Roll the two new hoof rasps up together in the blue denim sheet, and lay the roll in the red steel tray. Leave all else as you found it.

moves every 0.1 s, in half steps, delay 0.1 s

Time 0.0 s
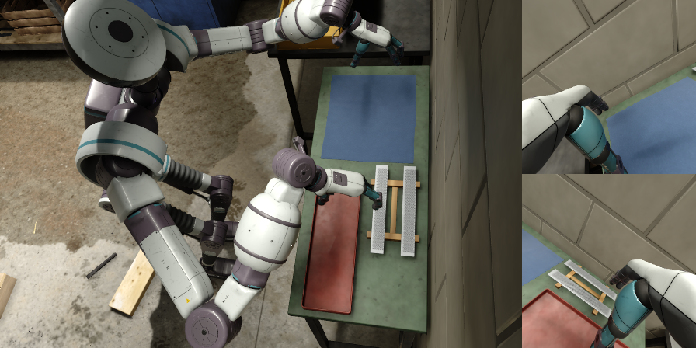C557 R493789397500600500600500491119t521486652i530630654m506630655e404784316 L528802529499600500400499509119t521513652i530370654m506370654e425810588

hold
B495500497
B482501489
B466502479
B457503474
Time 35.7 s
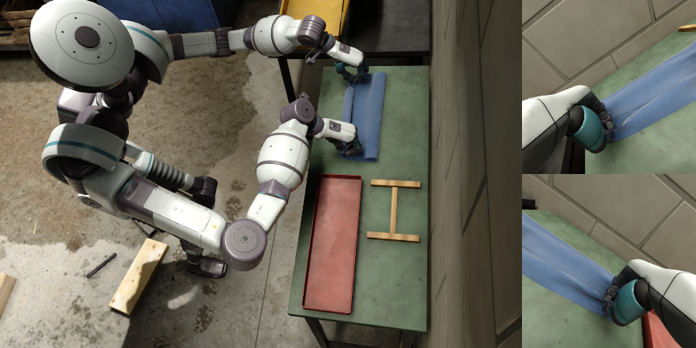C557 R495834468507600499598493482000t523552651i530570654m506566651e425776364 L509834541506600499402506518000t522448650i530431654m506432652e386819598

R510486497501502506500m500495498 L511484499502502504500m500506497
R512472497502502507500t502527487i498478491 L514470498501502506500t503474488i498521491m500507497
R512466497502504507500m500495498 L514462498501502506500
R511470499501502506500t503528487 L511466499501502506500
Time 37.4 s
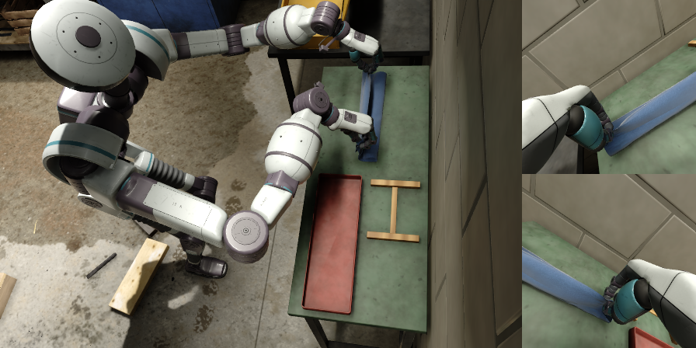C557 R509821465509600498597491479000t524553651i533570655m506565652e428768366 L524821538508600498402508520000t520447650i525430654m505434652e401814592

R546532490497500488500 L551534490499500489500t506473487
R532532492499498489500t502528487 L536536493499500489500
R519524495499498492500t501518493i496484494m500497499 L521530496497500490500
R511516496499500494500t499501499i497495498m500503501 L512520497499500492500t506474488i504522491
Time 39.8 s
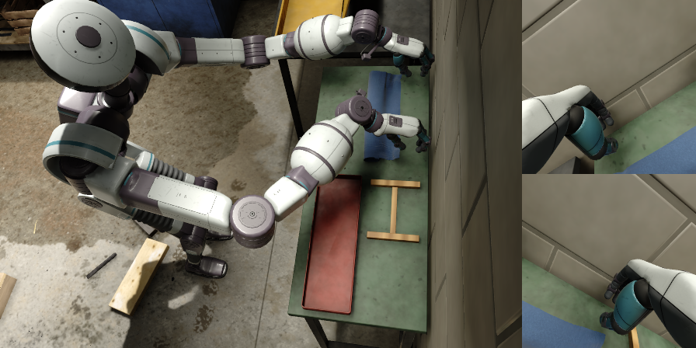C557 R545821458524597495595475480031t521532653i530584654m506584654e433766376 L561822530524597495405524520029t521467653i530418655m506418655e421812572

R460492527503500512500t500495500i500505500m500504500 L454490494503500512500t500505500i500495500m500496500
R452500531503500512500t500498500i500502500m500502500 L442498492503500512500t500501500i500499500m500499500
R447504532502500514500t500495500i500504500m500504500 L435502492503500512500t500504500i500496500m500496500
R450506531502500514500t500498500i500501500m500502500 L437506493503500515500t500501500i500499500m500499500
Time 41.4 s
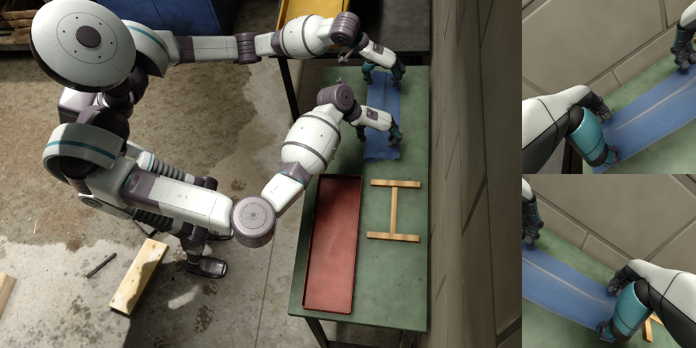C557 R521826470500600500598500479067t521514653i530602655m506602654e432768377 L533827528500600500402500520065t521484653i530400655m506399655e413815580

R499502502t500498500i500501500m500501500 L497502500499500502500
R494510501500500503500i500502500m500502500 L492510501500500503500t501502500i500498500m500498500
R492518501501500506500i500501500m500501500 L488516503502500504500
R492520501t500498500i500502500m500502500 L486520504501500506500t500503500i500498500m500497500
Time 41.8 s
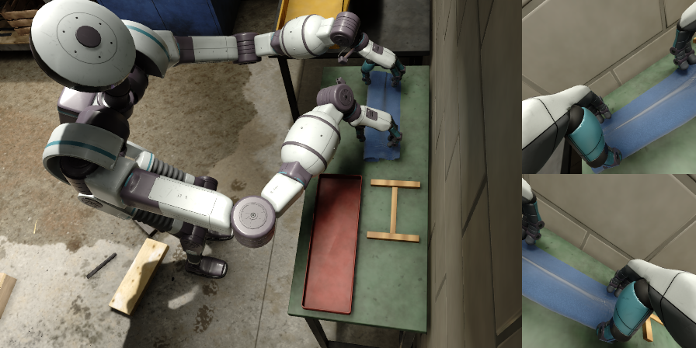C557 R520827470499600500598501479069t521513653i530603655m506603654e432769377 L532828528499600500402499520069t521486653i530397655m506397655e412815580

R494520501500500503500i500502500 L489520504t500502500
R497520500 L494520501i500499500
R496518502t500501500i500499500m500499500 L496518499t500499500m501500500
R488514503 L488514503t500495500i500502500m500502500
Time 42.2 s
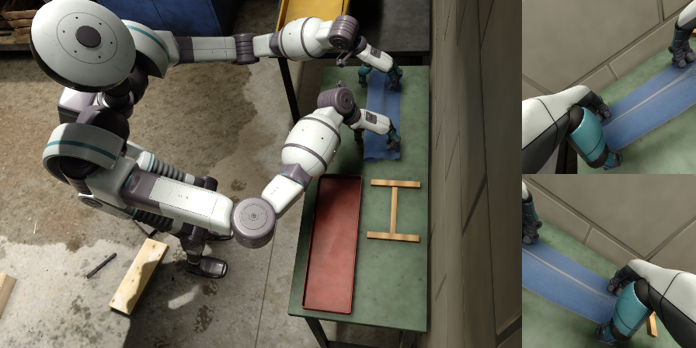C557 R519831470497600500598503479073t521511653i530605655m505605654e432771377 L529832529497600500402497520073t521489653i530396655m506395655e410816581

R476508504t500502500i500497500m500498500 L476506504t500498500i500501500
R464502507t501503500m500499500 L464502507t500498500i500501500
R453502508t501500500i500499500 L454502510t500501500
R443502511t500501500i500499500 L441502510i500499500
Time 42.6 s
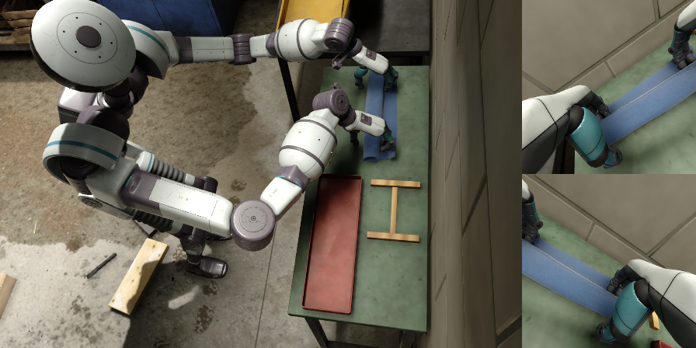C557 R514833471497600500598503479069t521513653i530603655m505604654e431772376 L525834529497600500402497520070t521486653i530396655m506396655e406818584

R433502513500498503500t500505500i500496500m500498500 L433502511500498503500t500496500i500503500m500502500
R428502514t500502500i500498500 L429502512t500499500i500502500
R429502512t500503500i500496500m500495500e490516487 L429502512t500497500i500504500m500505500
R430502514i500498500m500499500 L429502512i500504500m500505500
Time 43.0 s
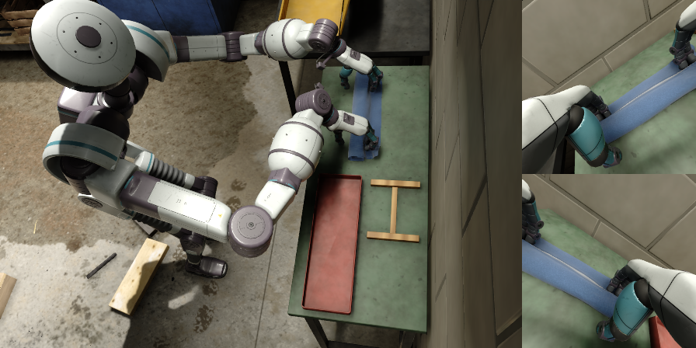C557 R500833474497600501598503480066t522516653i530603655m505603654e429773372 L511834532497600501402497519069t522484653i530395655m506396655e396819591

R429504515499498502500t500506500i500496500m500498500 L430502511500498503500t500497500i500504500m500505500
R428504514t500501500i500498500m500498500 L430502514t500498500i500505500m500505500
R429502512500498503500t500501500i500495500m500495500 L432502512t500498500i500505500m500505500
R434504512 L437502512t500499500i500501500m500501500
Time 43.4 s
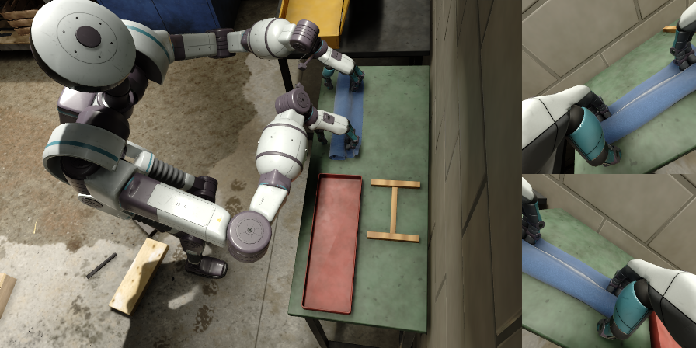C557 R485833476498600501598502481061t522520653i530601655m505602654e427776369 L496834534497600501402497519063t522482653i530399655m506399655e384820599

R443506511498500499500t500501500i500495500m500495500 L444504509500498497500t500495499i500503499m500502499
R453510511496500486500t500503500i500498500m500499500 L453510508497498485500t500499500i500502500m500503500
R460512509494498472500t500499500i500499500e507488508 L461512507494500472500t500498500i500505500m500505500
R468514508493498467500t500502500i500497500m500497500e518460512 L469514506493500467500i500502500m500501500
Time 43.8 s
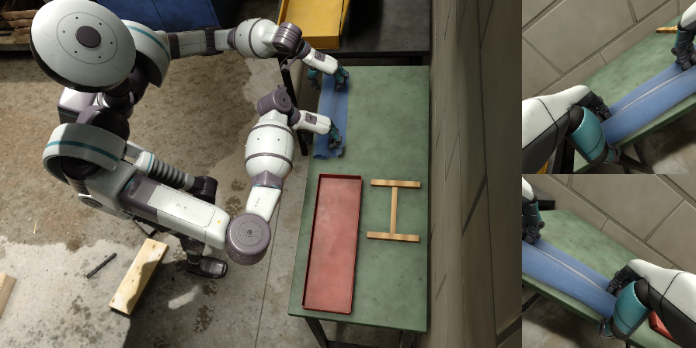C557 R473833478503600500598497481058t522520653i530598655m505599654e426778369 L484834536503600500402503518058t522479653i530401654m506401654e370820605

R478514505492500465500t500504500i500495500m500495500e529444528 L478514505495500465500t500494500i500504500m500502500
R485514503492500465500e530444539 L483514505495500465500t500499500i500502500m500503500
R486514504493500467500t500504500i500495500m500495500e536426551 L488514503495500465500t500497500i500505500m500505500
R490512503494500469500t499503500i500495500m500495500e543396578 L490512503495500465500t500497500i500505500m500506500
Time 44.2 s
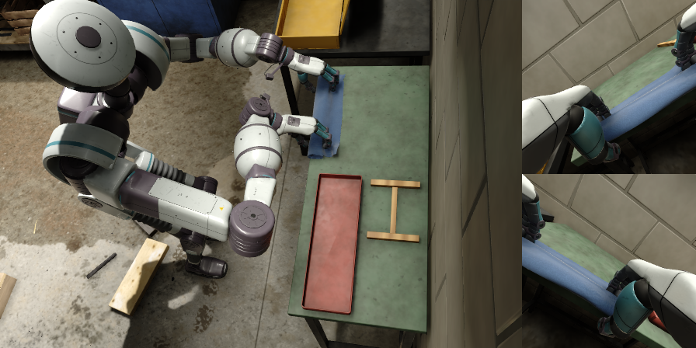C557 R469836479529595495594470483053t522523653i530596655m505597654e431768374 L480836537528596495406529517053t522476653i530403655m506402655e348826604

R493508502492500471500t499503500i500492500m500493500e542386595 L492510504495500468500i500507500m500507500
R496504502493502477500t500503500i500494500e530410590 L495508503494500475500t499497500
R499502502495502483500t500504500i500494500m500494500e518442571 L498506503496500482500t499497500i500506500m500506500
Ri500494500m500494500 Lt500497500i500506500m500506499
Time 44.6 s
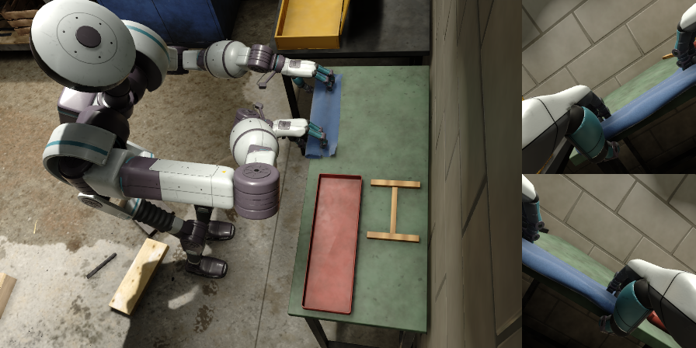C557 R468837480550586491585450484044t521527653i530591655m505592655e439747391 L479838537549587491415549516045t522474653i530408655m506408655e331833596

R501500498498500499500i500496499m500498499 Lt500500499i500502499m500502499
Rt500499500m500498499 Lt500495499i500505499m500504499
Rt500501499i500497499 L500502500t500499500
Rt500507498i499493499m500496499 L500500500498500499500i500502500m500501500
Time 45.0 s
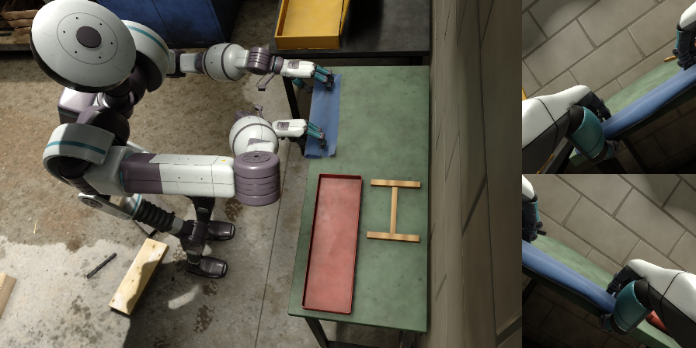C557 R468837479553584491583446485039t521529653i530588655m505589654e440744395 L479838538552585490417553516040t521471653i530411654m506411655e329834595

Rt501513497i499490498m501494499 Lt501494499i500506499m500503499
Rt501514498i499489498 Lt501487497i499510498m500505498
Rt501508499i500493499 Lt501487497i499510498m500506498
Rt500503500i500496500m500499500 Li500510498
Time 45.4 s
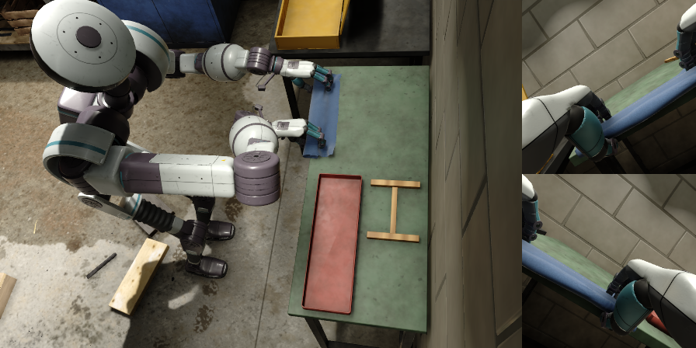C557 R468837479553585490583447485030t522534652i529584654m506585654e440744395 L479838537552585490417553515032t522466652i530414654m506414654e329834594

Rt500502500 Lt501490498
R503500500502500504500 L500500500502500504500
R506496499503500515500m500498500 L504496498505500517500m501505499
R508492499505500529500t500504499i500495499 L510490497505500529500
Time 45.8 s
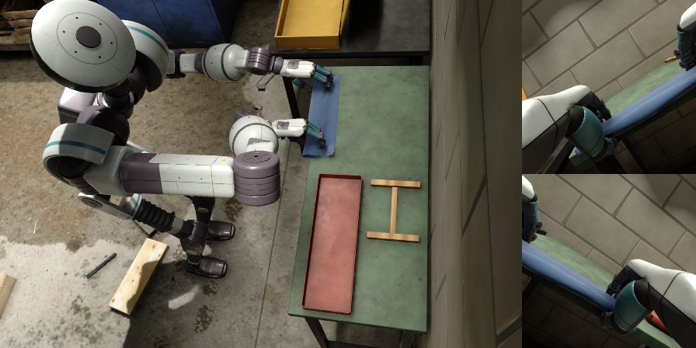C557 R468837480552585491584447484031t522533653i530584655m506585654e440743395 L479838538552585490417553515031t522465652i530414654m505414654e329834595

R511490496507500536500 L512488497506500538500
R512488497507500536500m500498500 L512488497507500539500t501489498
R512488497509500537500 L512488497507500539500
R515490497509500537500t500505499i500496499 L512488497507500539500i499508499m500504500
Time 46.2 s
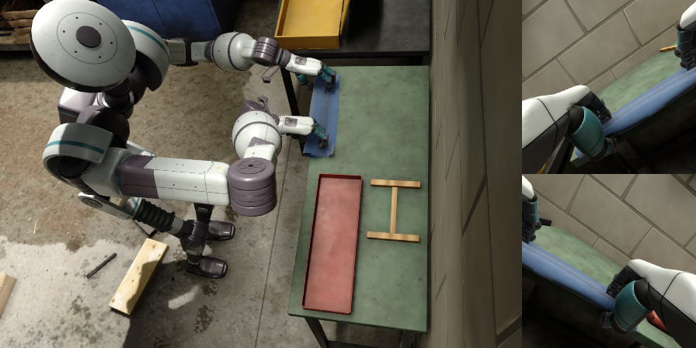C557 R469835479530595494594469483028t521534653i530582654m506583654e438738386 L480836537531595494407531517028t522465652i530416654m506416653e346827603

R517490495507500536500 L515490497506500538500t501490498
R515490497506500531500t500504500 L515490497505500532500t500494499i500505499m500503500
R514492498505500519500 L514492498504500521500t500498500i500503499
R508494499503500510500t500503500i500497500m500499500 L508494499501500511500t500498500i500503499
